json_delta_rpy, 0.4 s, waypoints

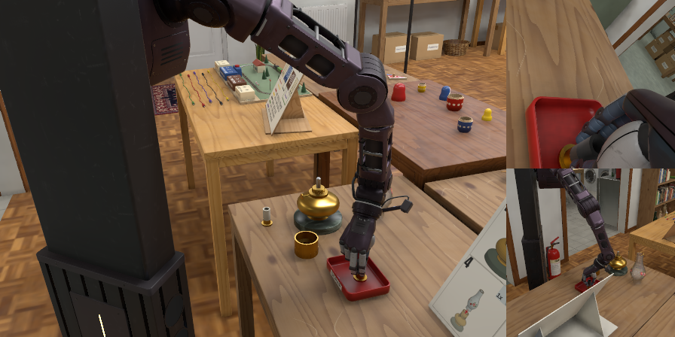R 211 -403 33, 0 0 -100, -99 11 0, 12, tips 13 25 105, 20 50 106, 5 50 105, -9 36 47, -18 35 43. Base. Camera -606 -554 684, 80 40 -44, 42 -90 -5

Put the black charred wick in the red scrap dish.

{"arm": {"position": {"x": -0.1, "y": 0.1, "z": 0.0}, "grip": 0.22, "thumb": {"thumb_x": 0.1, "thumb_y": -3.6, "thumb_z": 0.1}, "index": {"index_x": 0.0, "index_y": 3.4, "index_z": 0.2}, "middle": {"middle_x": 0.0, "middle_y": 3.2, "middle_z": 0.2}, "ring": {"ring_x": -0.2, "ring_y": 0.2, "ring_z": -0.3}, "little": {"little_x": 0.3, "little_y": 0.0, "little_z": 0.0}}}
